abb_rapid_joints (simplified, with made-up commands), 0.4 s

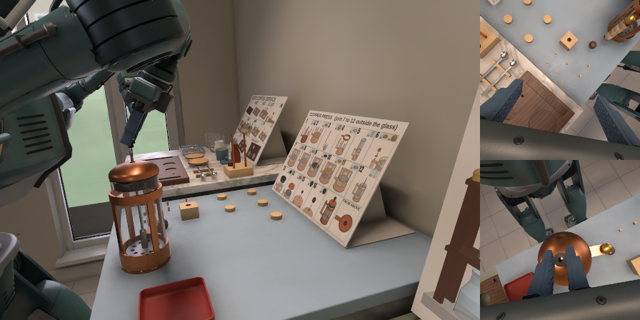R joints 110 27 -90 107 -40 89 -84, 282 -30 275, -49 13 -86, 25 97 1, 17. L joints 118 92 -83 120 -61 98 -23, 324 342 310, 21 -36 -91, -86 -50 0, 98. Torso joints 360. Base. Camera 326 -680 367, 26 93 -24, 96 -29 -6
T_ROB_R: MoveAbsJ [109.9,26.7,-90.4,107.3,-40.0,89.3,-84.0], v10, fine, tool0;
T_ROB_R: g_MoveTo 16.7;
T_ROB_L: MoveAbsJ [118.2,92.1,-83.1,120.0,-60.6,98.2,-23.0], v10, fine, tool0;
T_ROB_L: g_MoveTo 97.7;
Set_torso [360.3];
Set_base [0.0,0.0,0.0];

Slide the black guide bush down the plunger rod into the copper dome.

T_ROB_R: MoveAbsJ [108.5,26.9,-93.0,109.1,-42.1,86.3,-85.0], v60, fine, tool0;
T_ROB_R: g_MoveTo 14.4;
Set_base [0.1,0.0,0.0];
